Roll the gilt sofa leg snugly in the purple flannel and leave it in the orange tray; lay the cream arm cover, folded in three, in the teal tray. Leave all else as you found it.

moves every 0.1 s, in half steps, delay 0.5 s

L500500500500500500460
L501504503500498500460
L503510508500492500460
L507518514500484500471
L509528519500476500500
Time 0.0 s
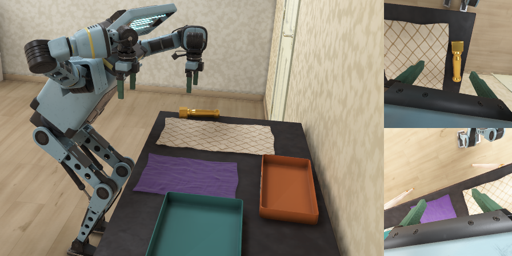C524 R446656666500600499524500597110e374618644 L509675751500600500524500597110e502634826

L512534524500472500500
L513534527500470500500
L511530522500474500500
L507520514500482500500
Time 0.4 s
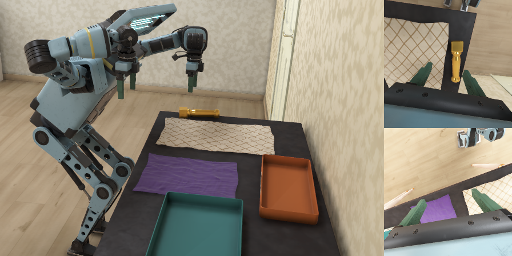C524 R446656666500600499524500597110e374618644 L509677752500600501518499598060e502635828

L503510508500490500500
L501504503
hold
hold
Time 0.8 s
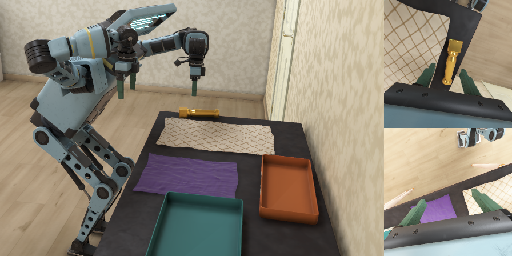C524 R446656666500600499524500597110e374618644 L512684757500600500497500600059e503638833

L502502501
L506514502
L513532505500502500500
L521556507498504499500e506524511
L527572509498504499500
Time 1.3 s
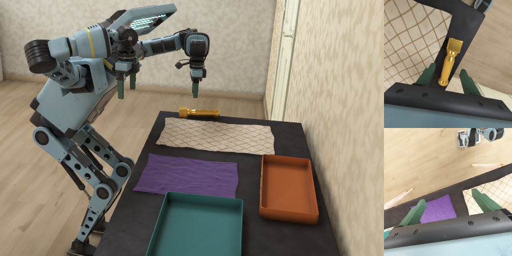C524 R446656666500600499524500597110e374618644 L512685758500600500493500600059e504638834

L522574509500504500500
L513568505
L506558502
L502550501
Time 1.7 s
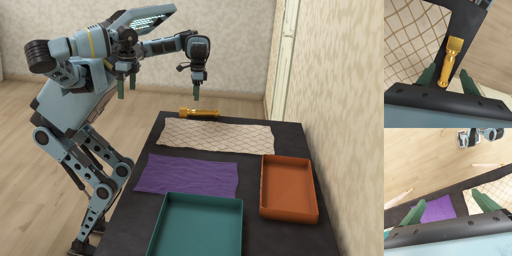C524 R446656666500600499524500597110e374618644 L515692759500600500494500600059e504642835

L500538500
L501524498
L498512499
hold
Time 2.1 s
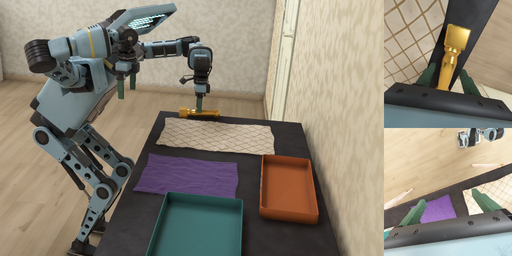C524 R446656666500600500524500597110e374618644 L518707761500600500496500600059e506650836

hold
hold
L496500498
L492500499500500500460e499492502
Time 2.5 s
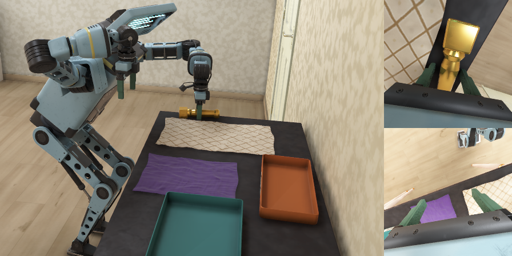C524 R446656666500600499524500597110e374618644 L518713760500600500496500600059e506653836

L494500500500500500460
L496500498500500500460
hold
hold
L500500500500500500460
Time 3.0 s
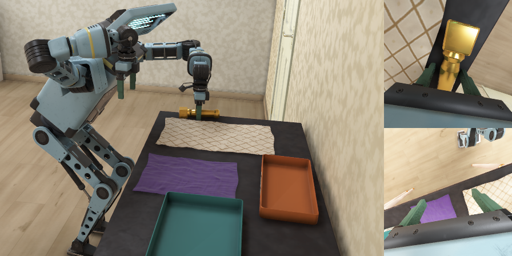C524 R446656666500600499524500597110e374618644 L517713760500600500496500600059e506653836

L500500500500500500472
hold
R498502499500498500460 L500498500
R489506495500492500460 L500488500
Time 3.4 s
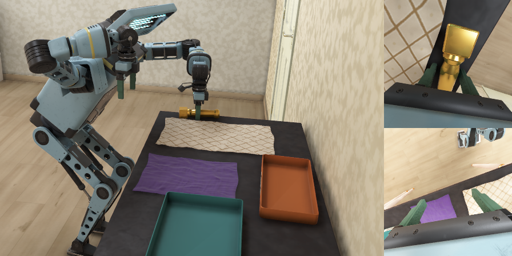C524 R446656666500600499524500597110e374618644 L517713760500600500496500600040e506652836

R477514488500486500460 L500472500
R459524479500476500460e468552483 L500456500500504500500
R446532473500468500460e461580475 L497446501500506500500
R449528477500470500464e480602466 L496456500500508500500
R464522483500476500500e503598467 L496474500500510500500
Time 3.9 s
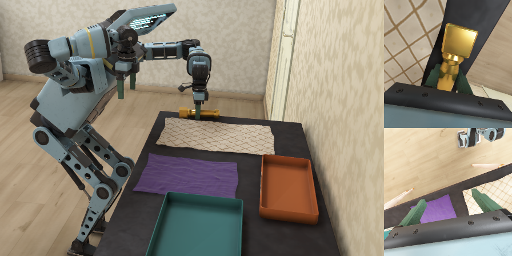C524 R446657666500600499523500597100e373619643 L517713760500600500496500600036e506652836

R474518485499482502500e501568481 L496488498500512500500
R475516487499484502500e488536497 L496490500500512500500
R472514489499484502500e466510510 L496490500500512500500
R472514489500484500500e453492520 L496488500500512500500
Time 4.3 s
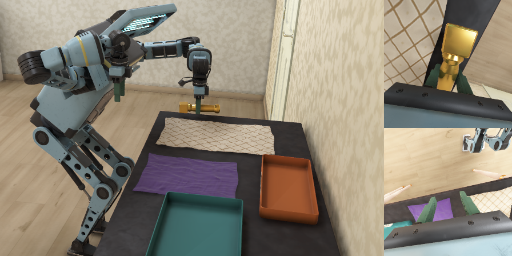C524 R436662662501600500505500600042e367636637 L516703760500600500499500600036e506647837

R466522484500478500500 L491490501500518500500
R447534476500466500500 L485492500500532500500
R438540472500458500500 L481492499500544500500
R446538478500454500500 L478492500500548500500
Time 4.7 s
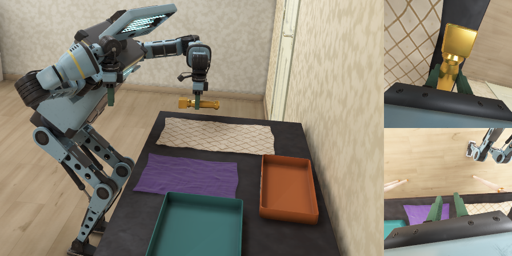C524 R431665659501600500492500600028e366646635 L516701760500600500507500600036e505647837

R480530492500456500500 L480492501500548500500e499496502
R526516515500464500500 L480494501500550500500e498496504
R564506533499470502500 L481492499500548500500e501498498
R580498542499476502500e618526430 L483492499500542500500e501498498
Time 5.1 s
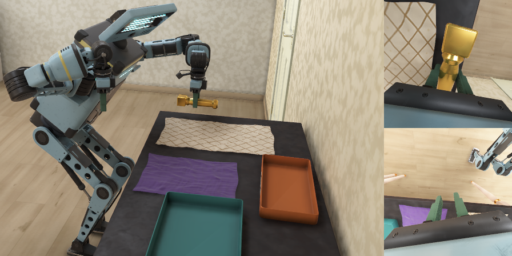C524 R421672654500600500470500595028e347643645 L513699760500600500526500596036e505646837

R584496543500478500500e643552431 L483496499500538500500e502496501
R562496532500486500500e619552452 L487498499500528500500
R534498518500494500500 L494494500500516500500
R514498508500496500500 L496496500500508500500
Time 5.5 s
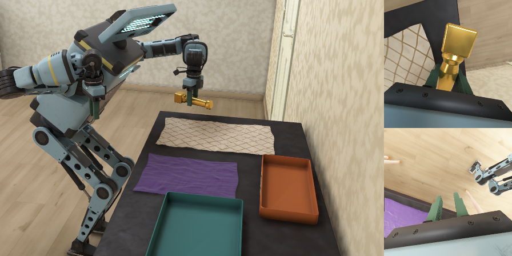C524 R421677655501600500444500583028e351646642 L509697760500600499560500580036e505646837

R510498506 L496498500500504500500
R510500506501498498500 L498500499500504500500
R512502507501498498500 L500498500500506500500
R512500507500498500500e517504496 L497498501500506500500
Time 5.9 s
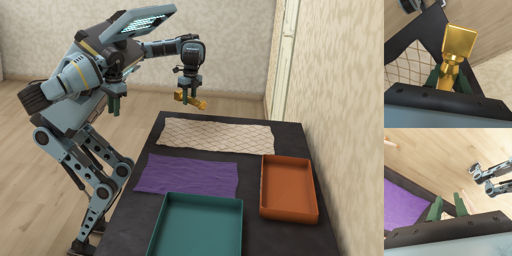C524 R436676663500600500433500574028e374655632 L506696760500600499577500563036e505645837

R511500505500496500500e522504498 L497498501500504500500
R511500505 L498500499500504500500
R511500505500498500500 L498500499500504500500
R513498505500498500500 L498496499500506500500
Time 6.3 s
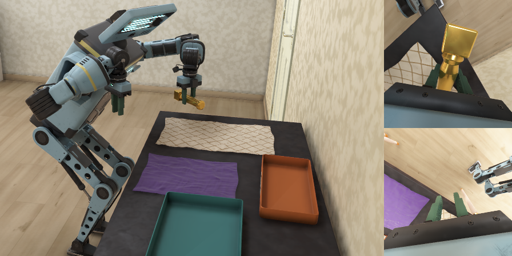C524 R438676664500600500432500573028e378657631 L505696760500600499580500560036e505645837

R512498507 L497498501500506500500
R510498506499498502500 L497498501500504500500
R510498506500496500500 L498498499500504500500
R510498506500496500500 L498498499500506500500
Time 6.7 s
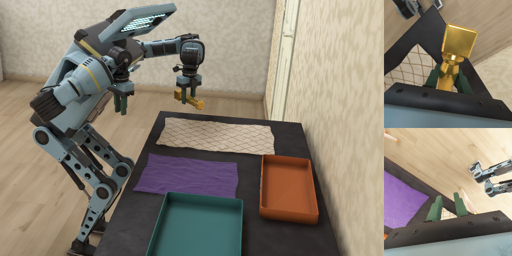C524 R441676666500600500430500572028e383658630 L505696760500600499582500557036e505645837

R510500506 L498498499500506500500
R511500505500498500500 L497498501500506500500
R513500505
R512500507500496500500 L498498499500504500500
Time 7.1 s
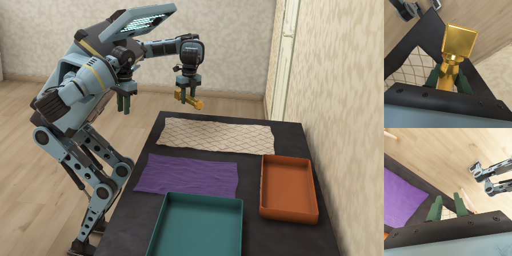C524 R443676667500600500429500570028e386657630 L504696760500600500584500554036e505645837

R526498515500494500500 L494498500500512500500
R564494533500486500500 L487496499500530500500
R598492551500478500500 L481494499500544500500
R614494560500474500500 L480492501500550500500
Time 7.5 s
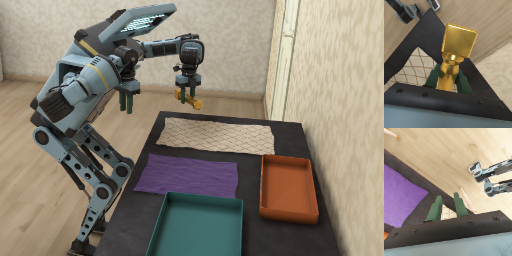C524 R446675668500600500428500569028e390657630 L504695760500600500586500550036e505645837

R614494560501474498500 L478492500500550500500
R612492559501474498500 L478492500500550500500
R610492558501476498500e565396546 L478492500500550500500e499502497
R612492559501476498500e559396550 L478492500500548500500e502496496
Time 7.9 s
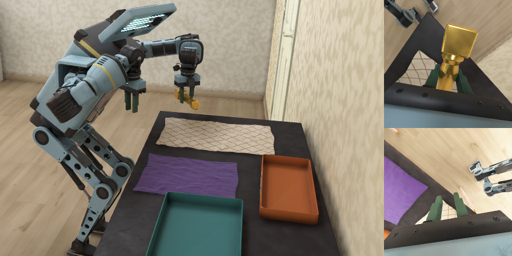C524 R456675673500600500422500563028e407656631 L502695760500600500593500536036e505646837

R623486559502474496500e576416566 L478490500500546500500e501494498
R616490559499476497500 L482492501500540500500
R592498549501480498500e571480564 L488496502500532500500
R566496534501484498500e545478549 L492498499500520500500
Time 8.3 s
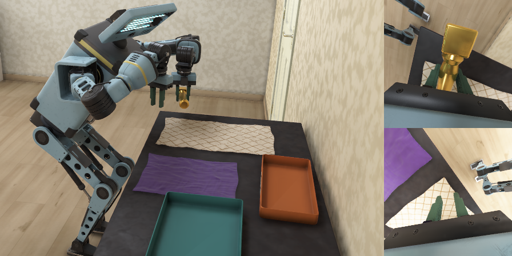C524 R480674686499600500412499547028e430650639 L497693760500600500600500499036e505647836

R539494521501490498500e526482532
R518498509 L498498499500502500500
hold
hold
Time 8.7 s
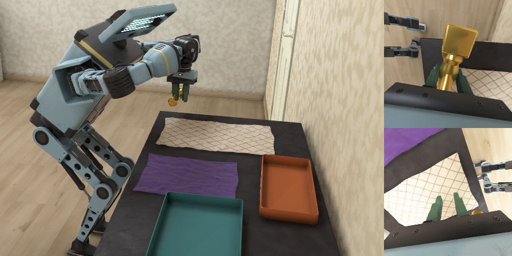C524 R503672699499600499405499531028e447638654 L493692760500600500595500468036e505646835

hold
R500500500
B501498500
B501496500
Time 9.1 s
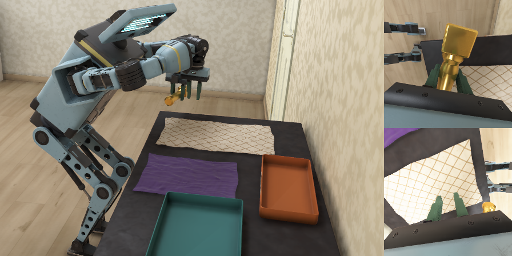C524 R510671703499600500403499525028e450636658 L493692760499600500592500462036e505646835

B502494501
B502491501
B503489502
B504487502
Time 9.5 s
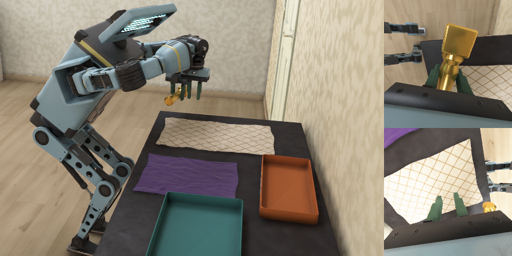C524 R510671703500600500403500525028e450636658 L493692760500600500592500462036e505646835

B505485502
B506482502
B506480502
B506478503
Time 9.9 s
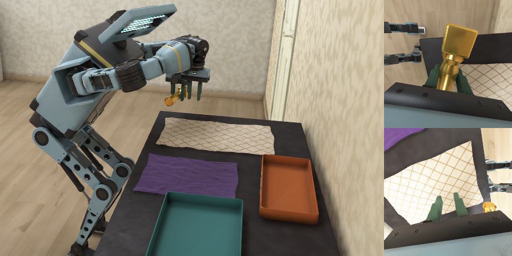C524 R511671700500600500403500525028e450636654 L493692757499600500592500462036e505646832

B507477503
B508475503
B508473503
B509471504
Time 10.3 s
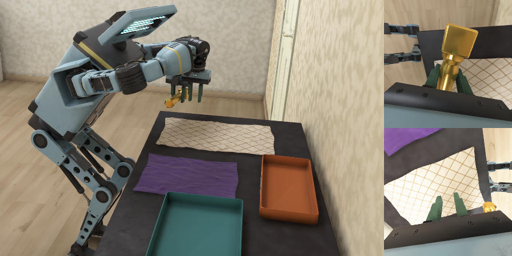C524 R512671693500600500403500524028e452636647 L493692750500600500593500462036e505646825

B509470504
B510468504
B510467504
B511465504
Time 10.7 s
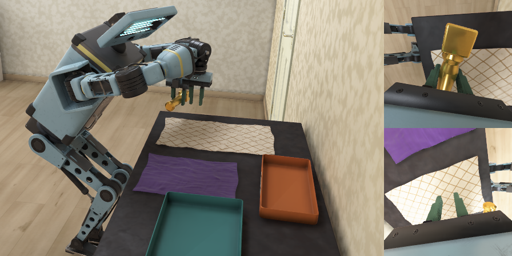C524 R513671684500600500403500523028e453636636 L494692741500600500593500463036e506646815

B511464505
B511463505
B511462505
R500500500 B512461505
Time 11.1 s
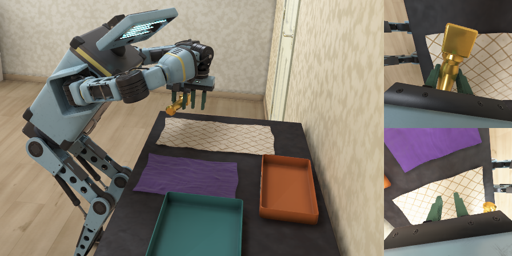C524 R515671671500600500402500522028e456636623 L495692728500600500593500464036e506646802

B512461505
B512461505
B513460505
B513459505
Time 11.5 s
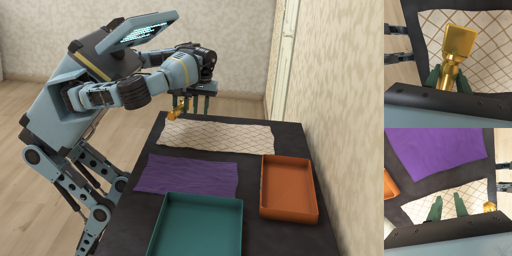C524 R517671657500600500402500521028e459636607 L497692713500600500594500466036e506646787

B512459505
B512459505
B513459505
B513460505
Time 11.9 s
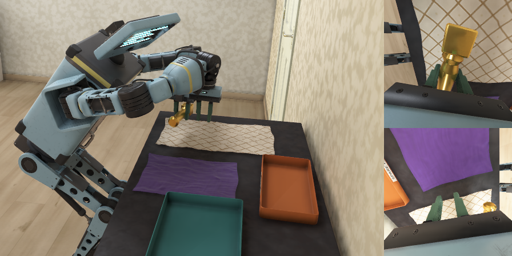C524 R520672641500600500402500519028e463636591 L499692697500600500594500467036e507646771

B512460505
B512461505
B512461505
B512462505
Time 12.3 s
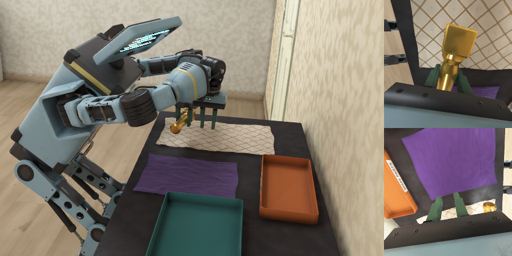C524 R523671624500600500402500518028e467636573 L501692680500600500595500469036e508646754

B511463505
B511464505
B511465504
B510466504
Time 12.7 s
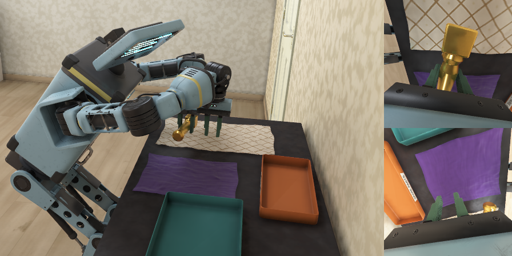C524 R526671608500600500401500516028e471636557 L503692664500600500595500470036e510646738

B510467504
B509469504
B509471504
B508473504
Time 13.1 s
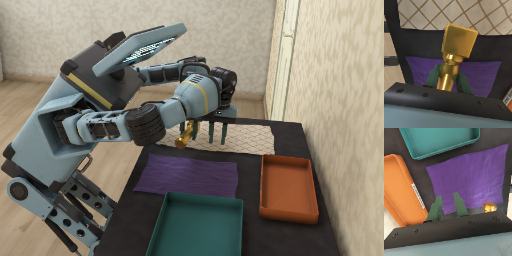C524 R530671594500600500401500515028e475636542 L506692649500600500596500471036e511646724

B508474503
B507476503
B507478503
B506480502
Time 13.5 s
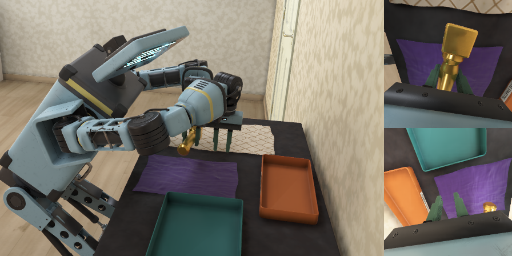C524 R533672581500600500401500514028e478636528 L508692636500600500596500473036e512646711

B506481502
B505484502
B504486502
B503489501
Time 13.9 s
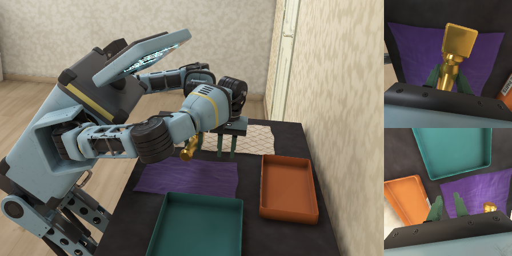C524 R535672572500600500401500513028e480636521 L510692627500600500596500473036e513646703

B503491501
B502493501
B501495501
hold
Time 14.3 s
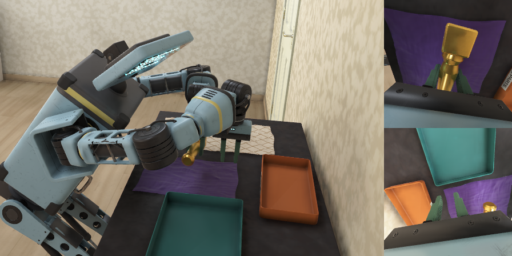C524 R537672564500600500401500512028e483636511 L512692618500600500597500474036e515646694

hold
hold
hold
hold
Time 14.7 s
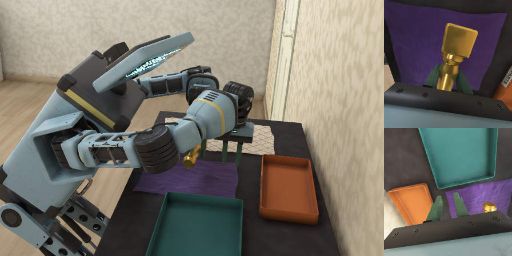C524 R538672561500600500401500512028e484636509 L512692615500600500597500474036e515646692

L500510500
L500524500
L501542498
L501556498
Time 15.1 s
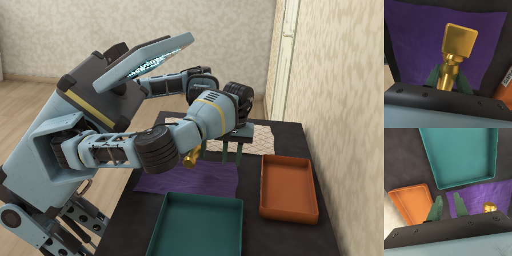C524 R538671561500600500401500512028e484636508 L512692615500600500597500474036e515646691

L501562498500502500500
L501560498
L501548498
L500536500e501514498
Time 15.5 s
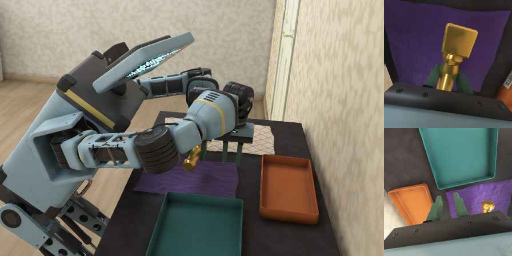C524 R538671560500600500401500512028e484636508 L512697615500600500597500474036e515649691

L500524500
L500514500
hold
hold
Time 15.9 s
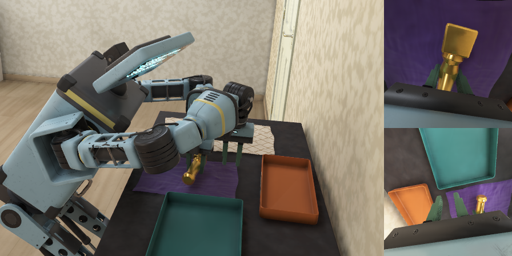C524 R538672560500600500401500512028e484636508 L513709614500600500596500474036e516657691

hold
L500502500500500500522
hold
hold
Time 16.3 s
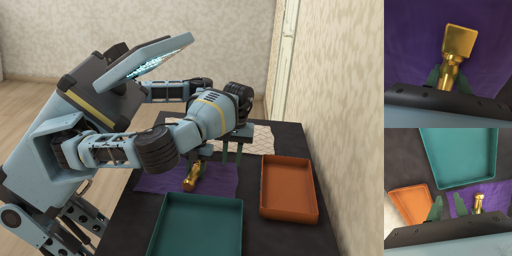C524 R538671560500600500401500512028e484636508 L513713614500600500596500474036e516658691

hold
hold
hold
R502504505 L500494500
R504512512 L499482502
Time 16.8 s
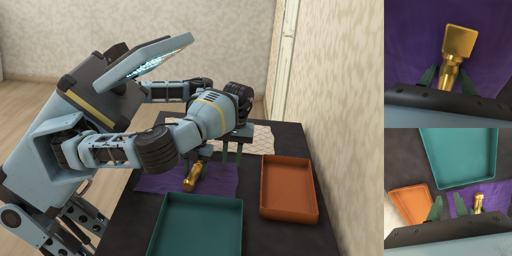C524 R538672560500600500401500512028e484636508 L513713614500600500596500474058e516658691

R508528523 L503464503
R513544538500502500500 L508448506
R515552543 L520446515500498500470
R514554540 L541458528500494500500
R508552534 L561478540500492500500e492486536
R504550528 L576494551500492500500
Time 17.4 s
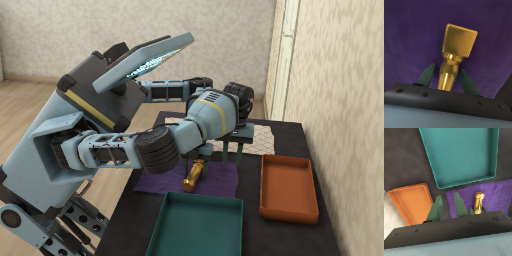C524 R538673562500600500401500512028e484636509 L513711614500600500596500474058e516657691

R503546525 L584504554501492498500
R503546523 L585508557501492498500
R503544523e508514512 L584504554500492500500
R502542520 L578504552500490500500
